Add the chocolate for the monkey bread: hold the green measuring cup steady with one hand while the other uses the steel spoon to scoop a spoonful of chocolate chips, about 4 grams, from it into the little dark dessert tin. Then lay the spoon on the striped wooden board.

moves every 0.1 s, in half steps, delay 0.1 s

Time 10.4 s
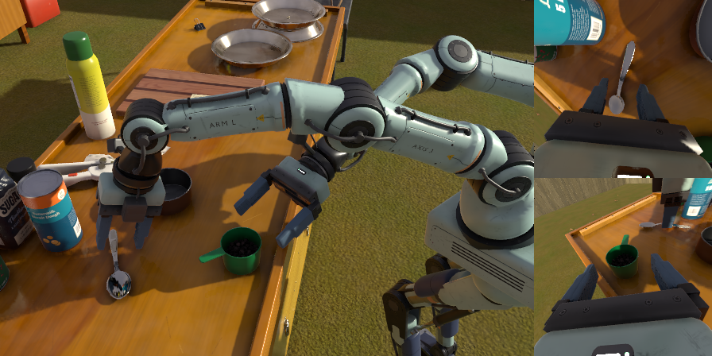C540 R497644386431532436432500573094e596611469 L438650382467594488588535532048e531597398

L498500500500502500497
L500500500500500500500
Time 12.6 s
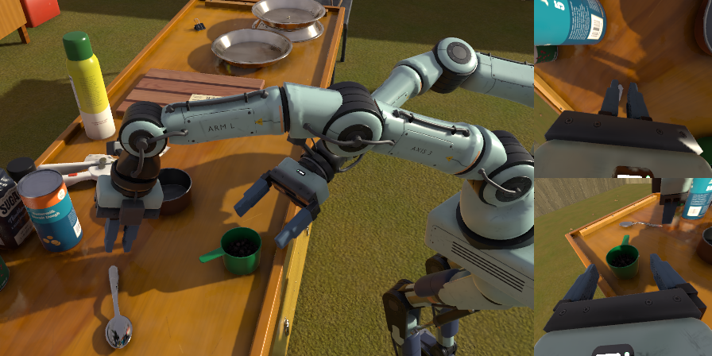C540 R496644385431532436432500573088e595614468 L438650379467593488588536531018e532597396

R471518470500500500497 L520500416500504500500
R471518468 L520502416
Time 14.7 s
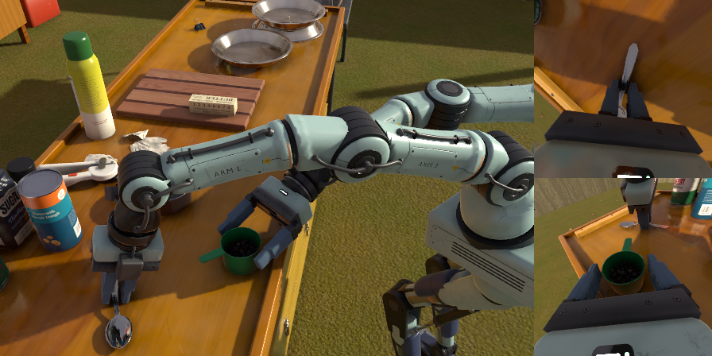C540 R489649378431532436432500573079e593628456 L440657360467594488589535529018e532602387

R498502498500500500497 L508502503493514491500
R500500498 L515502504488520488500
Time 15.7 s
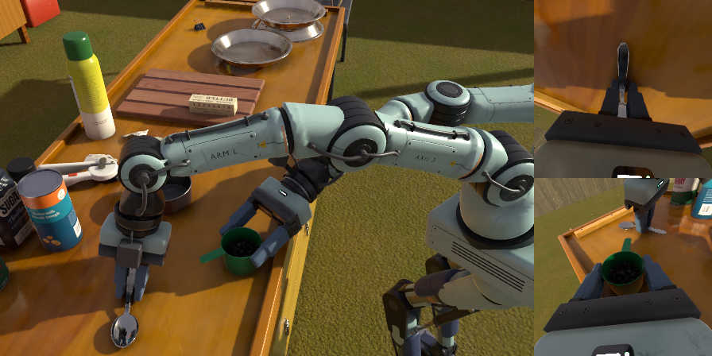C540 R489649378431533436432500573068e593628455 L447657362480595475598518489018e532599392

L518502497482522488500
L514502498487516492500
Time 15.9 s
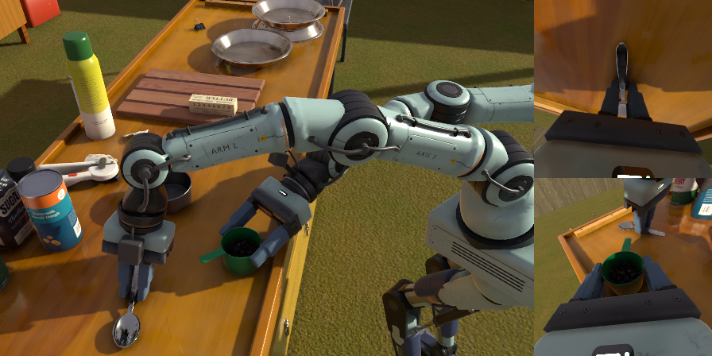C540 R489649378431533436432500573068e593628455 L449657361482594471597513479018e533597393

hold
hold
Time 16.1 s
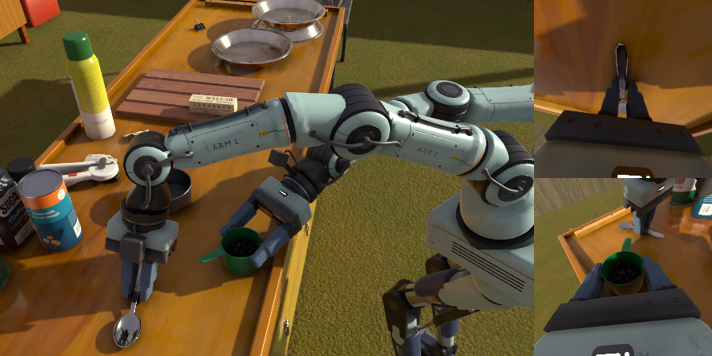C540 R489649378431532436432500573068e593628455 L449657361482594469597511477018e533596394

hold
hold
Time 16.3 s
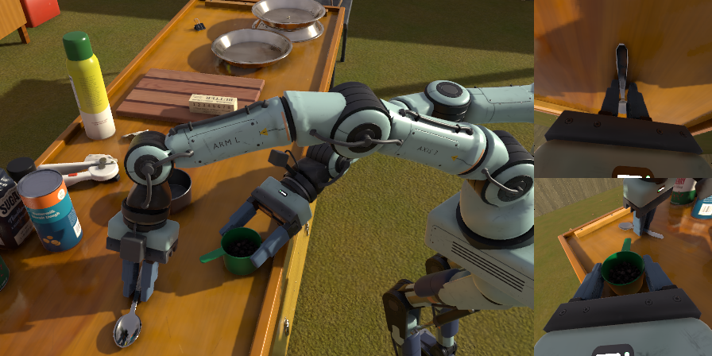C540 R489649378431533436432500573068e593628455 L449657361482593469597511477018e533595394

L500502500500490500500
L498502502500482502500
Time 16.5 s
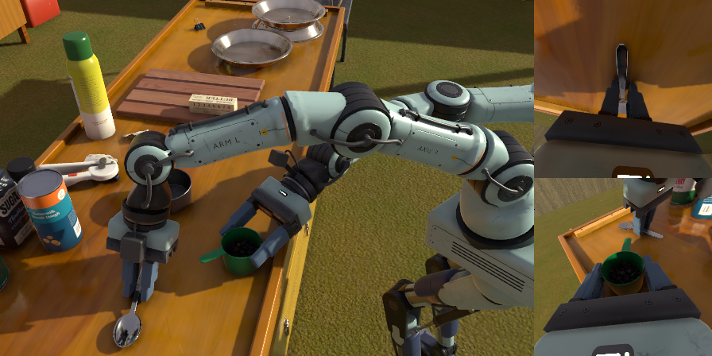C540 R489649378431533436432500573068e593628455 L449657361482593469597511477018e533596394

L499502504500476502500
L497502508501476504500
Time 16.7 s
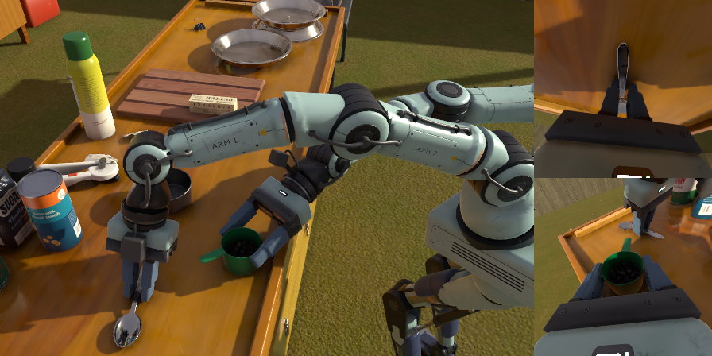C540 R489649377431533436432500573068e593628455 L449657361484593468598511483018e532597394

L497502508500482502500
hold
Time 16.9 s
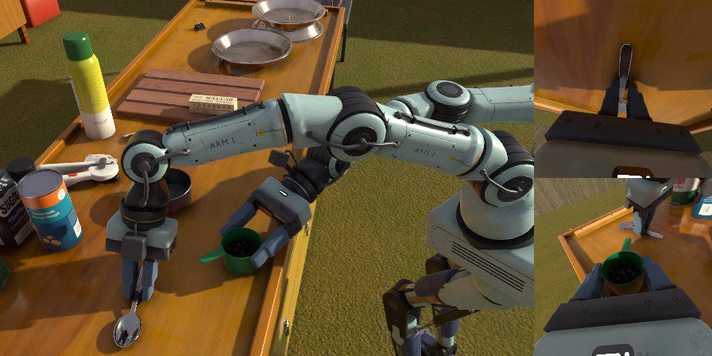C540 R489649377431533436432500573068e593628455 L449657361485593467599511489018e532598395

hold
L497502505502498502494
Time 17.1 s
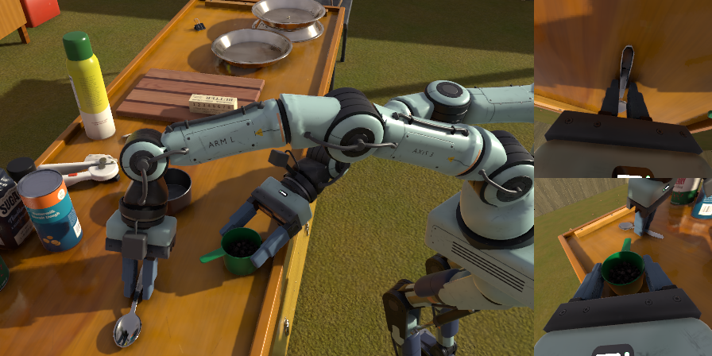C540 R489649377431533436432500573068e593628455 L449657362486593466599511491016e531599395

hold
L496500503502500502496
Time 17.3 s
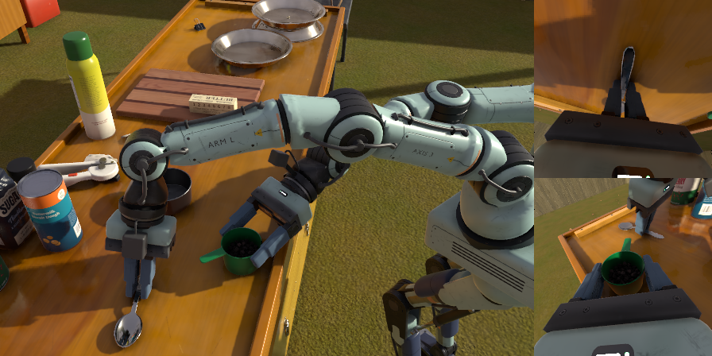C540 R489649378431533436432500573068e593628455 L449657362486593466599512491012e531599395

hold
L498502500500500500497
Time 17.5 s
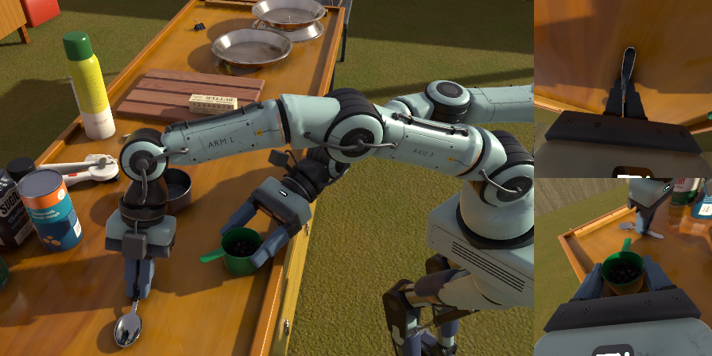C540 R489649378431533436432500573068e593628455 L449657362486593467599512491010e531599395

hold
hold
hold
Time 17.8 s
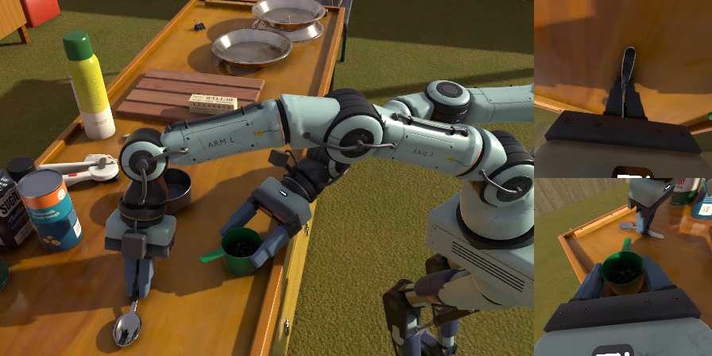C540 R489649378431533436432500573068e593628455 L449657362486593467599512491010e531599395

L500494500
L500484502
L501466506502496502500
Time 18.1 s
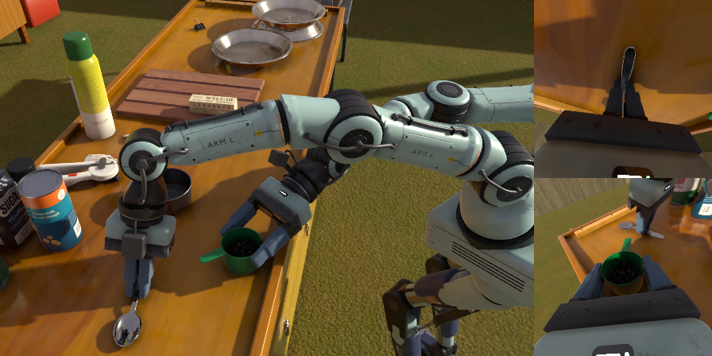C540 R489649378431533436432500573068e593628455 L449657362486593467599512491010e531599395

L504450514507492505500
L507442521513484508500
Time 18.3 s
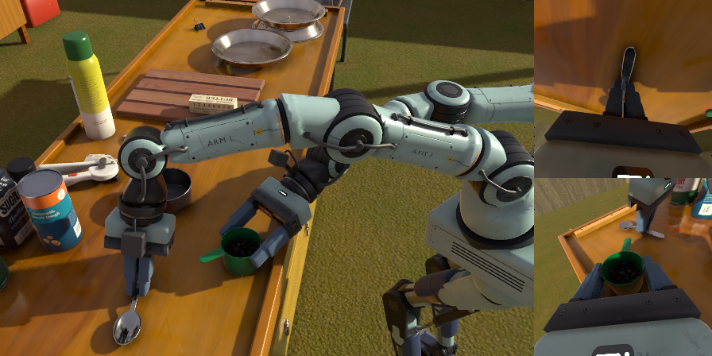C540 R489649377431533436432500573068e593628455 L449654363486593467599512492010e531598395

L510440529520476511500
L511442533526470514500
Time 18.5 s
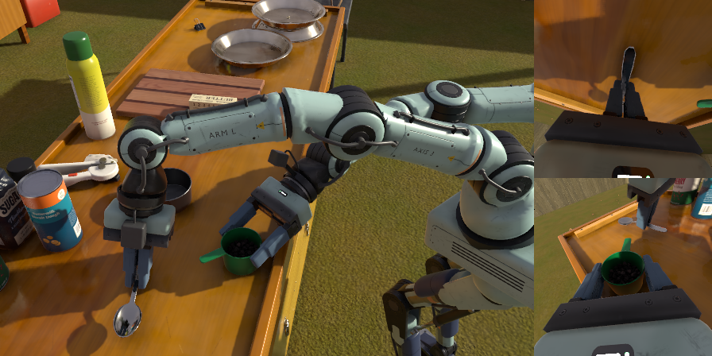C540 R489649378431533436432500573068e593628455 L450650364485594470599514496010e533596395

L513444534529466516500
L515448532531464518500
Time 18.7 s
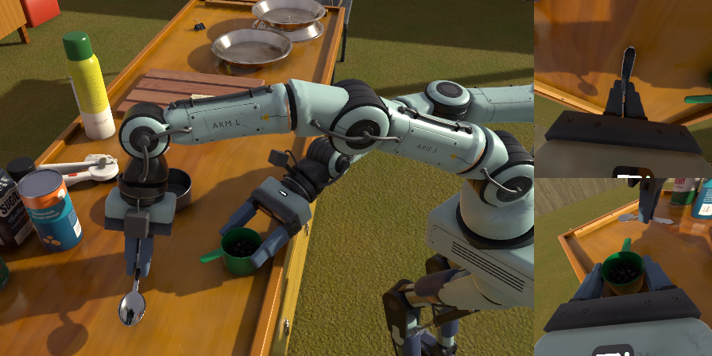C540 R489649378431533436432500573068e593628455 L450645367484595475598518505010e534593395

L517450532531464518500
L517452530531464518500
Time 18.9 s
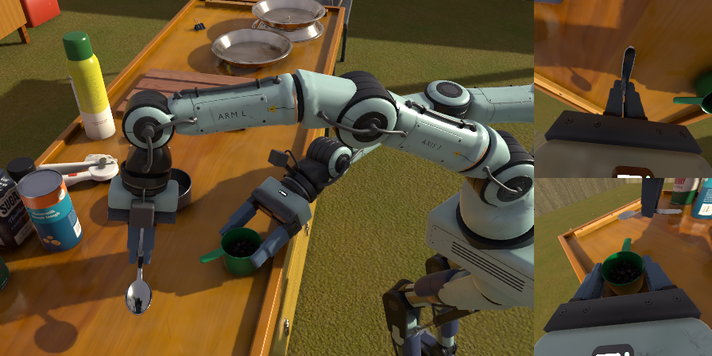C540 R489649378431533436432500573068e593628455 L452641369481596481596522516010e537588394

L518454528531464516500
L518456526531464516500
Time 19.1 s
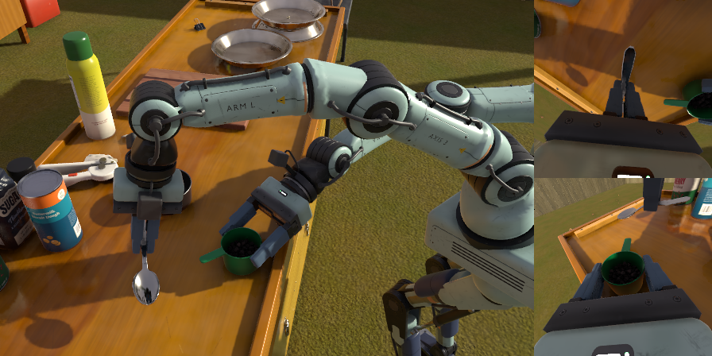C540 R489649378431533436432500573068e593628455 L453637372477597489592525530010e540584394

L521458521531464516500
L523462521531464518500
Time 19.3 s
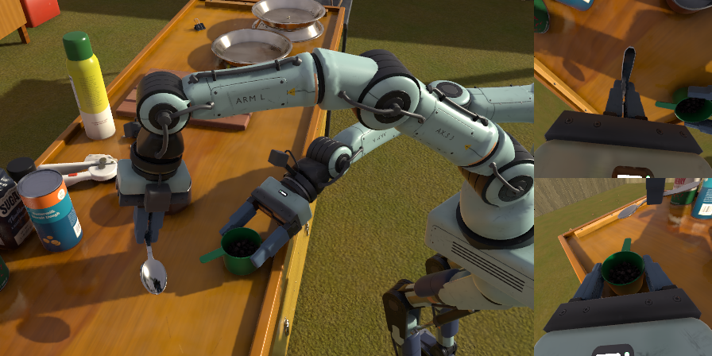C540 R489649378431533436432500573068e593628455 L454634374475597493589526539010e543580394

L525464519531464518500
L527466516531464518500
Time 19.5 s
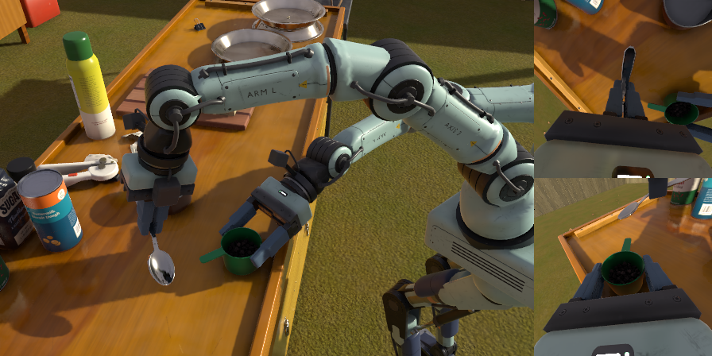C540 R489649378431533436432500573068e593628455 L456631375471596498583526549010e547575394

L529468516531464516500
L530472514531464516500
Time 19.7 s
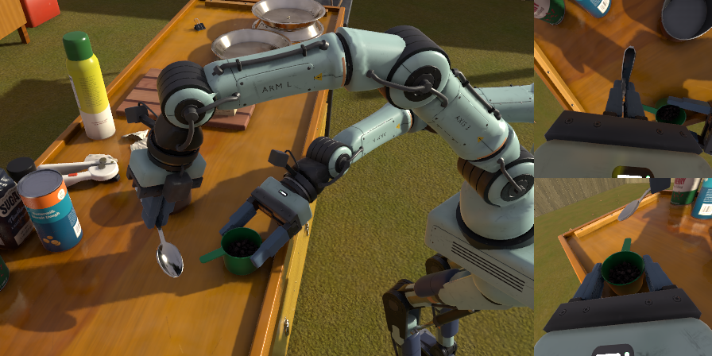C540 R489649378431533436432500573068e593628455 L458629377466594503577526559010e552571394

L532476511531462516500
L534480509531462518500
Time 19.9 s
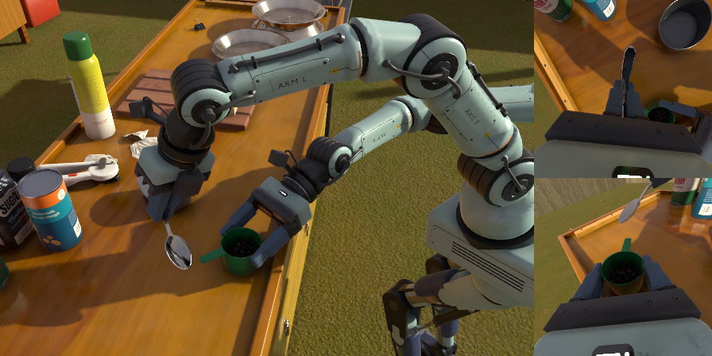C540 R489649378431533436432500573068e593628455 L461626378460591508567523570010e556567395

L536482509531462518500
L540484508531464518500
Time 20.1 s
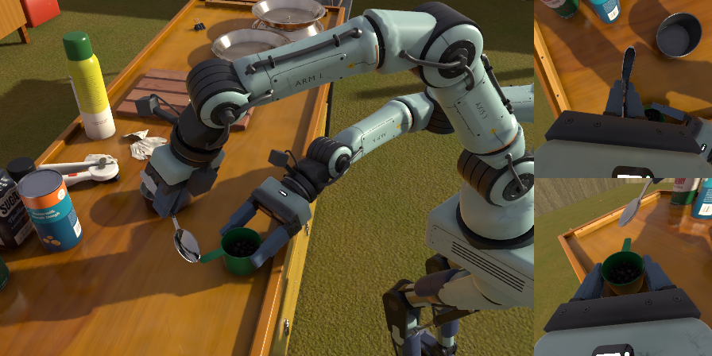C540 R489649377431533436432500573068e593628455 L463625379456589511561521577010e561564395

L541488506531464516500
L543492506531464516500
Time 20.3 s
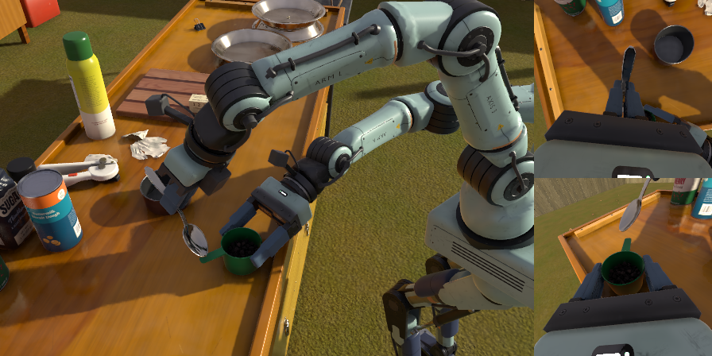C540 R489649378431533436432500573068e593628455 L466624379451586513552517584010e566561397

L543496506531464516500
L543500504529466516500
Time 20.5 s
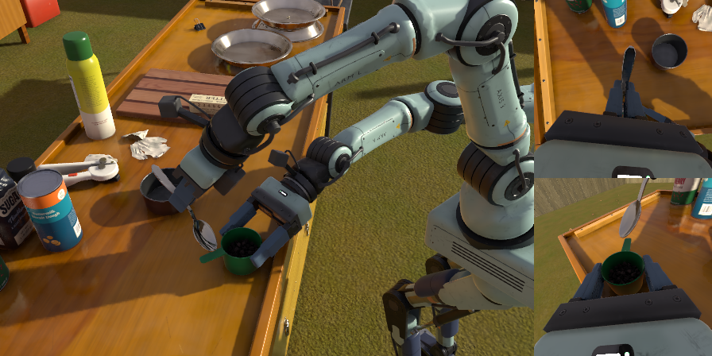C540 R489649378431533436432500573068e593628455 L470623380445582516541510591010e570558398

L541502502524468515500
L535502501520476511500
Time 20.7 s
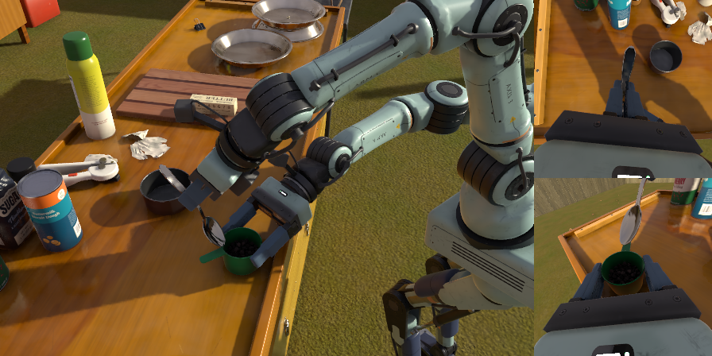C540 R489649378431533436432500573068e593628455 L473623380441579517534506594010e575556400

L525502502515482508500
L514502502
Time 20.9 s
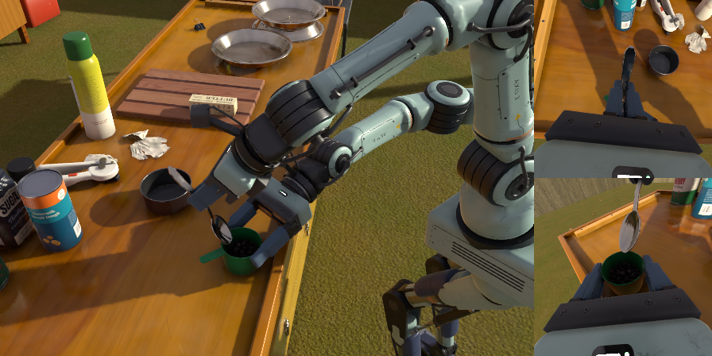C540 R489649378431533436432500573068e593628455 L476623380436575517526501597010e578555400

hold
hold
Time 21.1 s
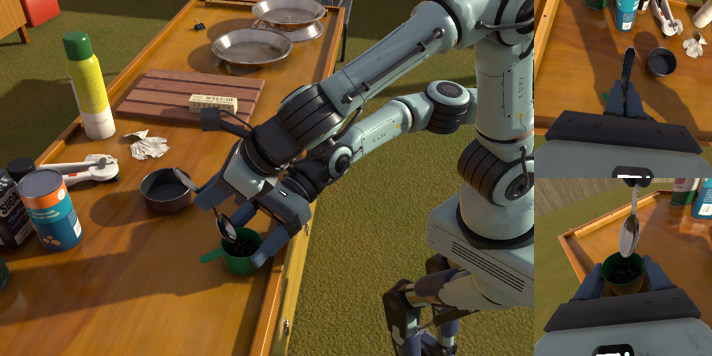C540 R489649378431533436432500573068e593628455 L476623380435575517524499597010e578555401

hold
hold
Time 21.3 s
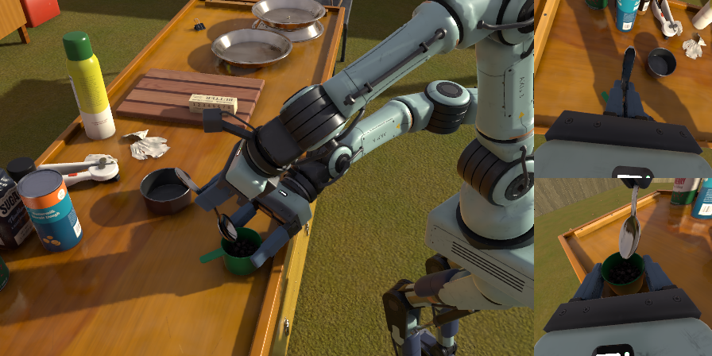C540 R489649378431533436432500573068e593628455 L477623380436575517524499597010e578555401

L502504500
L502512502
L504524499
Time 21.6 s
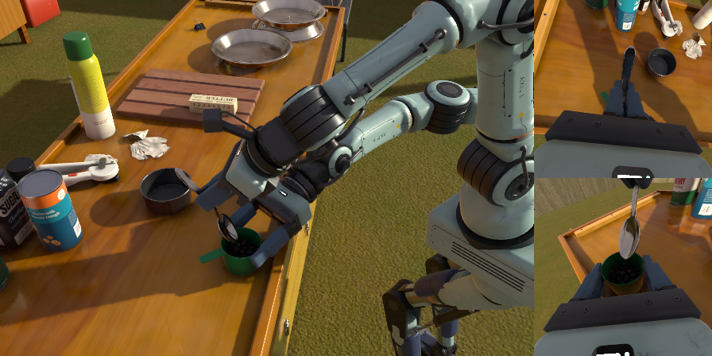C540 R489649378431533436432500573068e593628455 L477624380436575517524499597010e578555401

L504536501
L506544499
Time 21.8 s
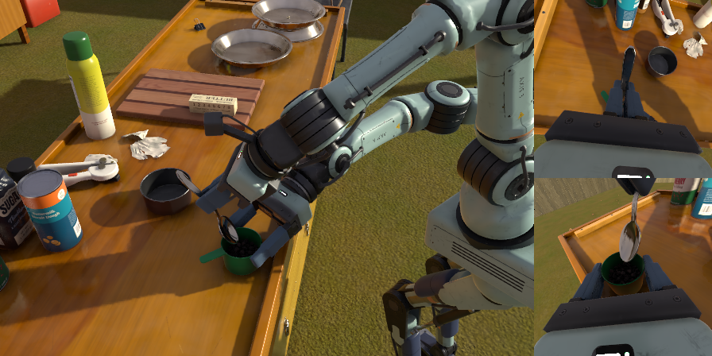C540 R489649378431533436432500573068e593628455 L477627381436575517524499597010e578555400

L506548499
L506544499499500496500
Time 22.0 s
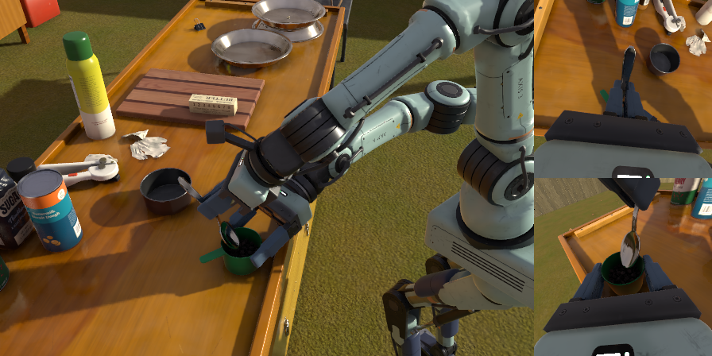C540 R489649378431533436432500573068e593628455 L477630380436575517524499597010e577555400

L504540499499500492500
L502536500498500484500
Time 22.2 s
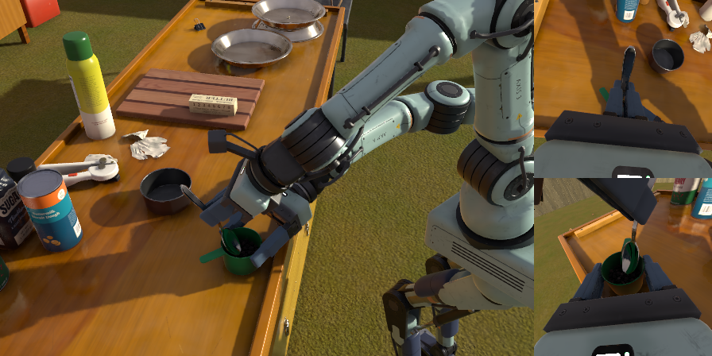C540 R489649378431533436432500573068e593628455 L478633380437576517524499597010e576556400

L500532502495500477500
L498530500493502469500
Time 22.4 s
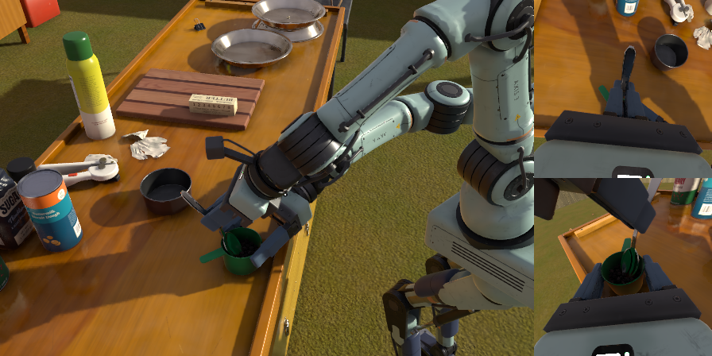C540 R489649378431533436432500573068e593628455 L478636381442580516524499597010e574556399

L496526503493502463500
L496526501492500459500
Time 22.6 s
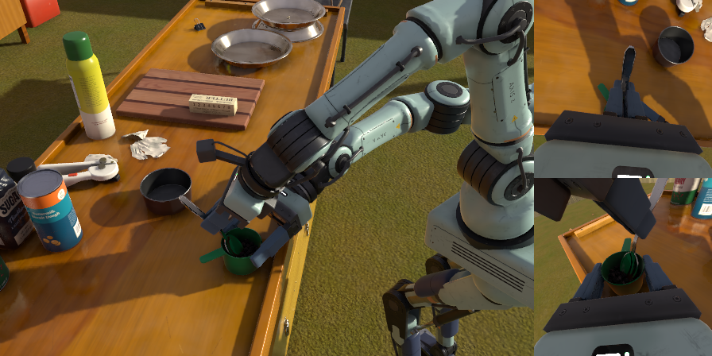C540 R489649378431533436432500573068e593628455 L478638381451586515525498597010e571558398

L496522501492500457500
L496520501492500457500
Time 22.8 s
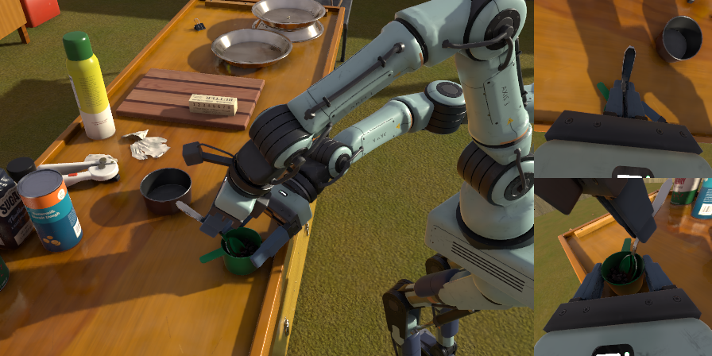C540 R489649378431533436432500573068e593628455 L477640381458590513525497597010e567560397

L494516501492500457500
L492512501492500459500
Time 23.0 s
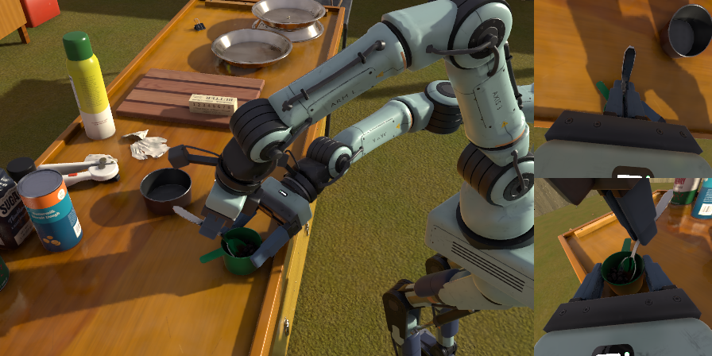C540 R489649378431533436432500573068e593628455 L477641381469594511525496597010e563562396

L488510502492500459500e435548481
L488508502490500459500
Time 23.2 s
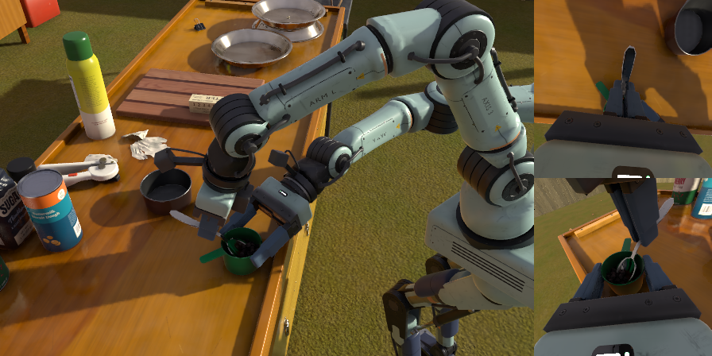C540 R489649378431533436432500573068e593628455 L476642381480597509524496597010e558566395

L486506502490500461500
L486502502491502465500
